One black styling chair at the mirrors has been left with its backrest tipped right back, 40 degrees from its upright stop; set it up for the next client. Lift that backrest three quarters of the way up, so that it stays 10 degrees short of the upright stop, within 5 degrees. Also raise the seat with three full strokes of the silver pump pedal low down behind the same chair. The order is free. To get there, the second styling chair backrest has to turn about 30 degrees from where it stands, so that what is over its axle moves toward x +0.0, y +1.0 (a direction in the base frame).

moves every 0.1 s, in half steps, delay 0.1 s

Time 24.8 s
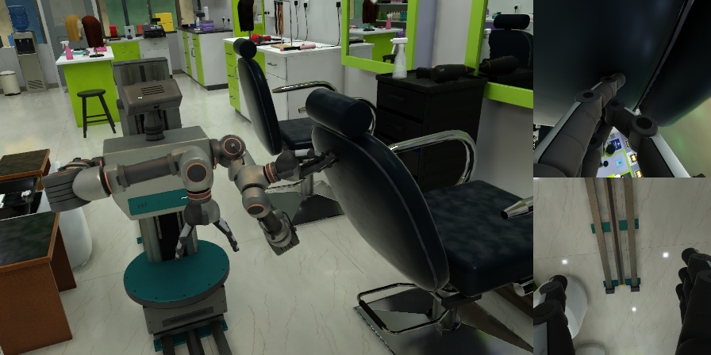C523 R446649491500600500595500532126t500425645i523574647m500574647r477574647e362602497 L532598529593465491465406496000t500476636i523494654m500467657r477491656e498691570

L542478519499498497500t500493495m500531494
L535484516t500493495i500485504m500530495
Lt500492494i500484504m500530494
L525490513t500494495m500531494
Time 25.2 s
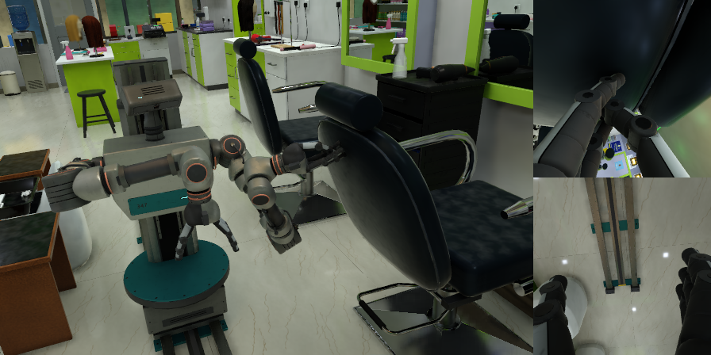C523 R446649491500600500595500532126t500425645i523574647m500574647r477574647e362602497 L537595531594468491468405498000t500476637i523494654m500467656r477491656e500689568

Li500480503m500529494
Lt500492493i500477503m500528495
L515498511t500494494i500475503
L497506514i500476503
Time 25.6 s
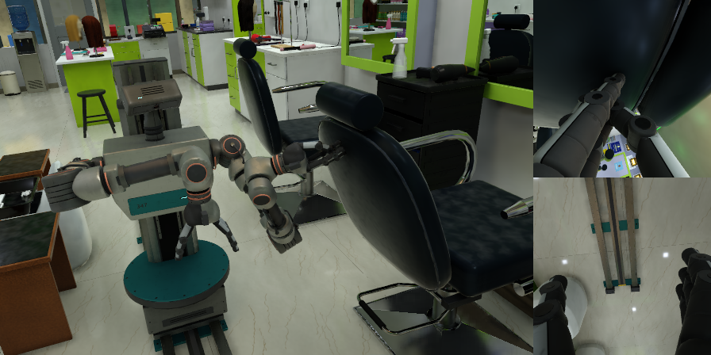C523 R446649491500600500595500532126t500425645i523574647m500574647r477574647e362602497 L537595531594467492467406497000t500476637i523494655m500469656r477491656e500689569

L472520514501498498500i500475503m500528496
L447534507t500491492i500479502m500514499
L427538505t500492493i500499500m500509500
L420538505t500490491i500512499m500508500
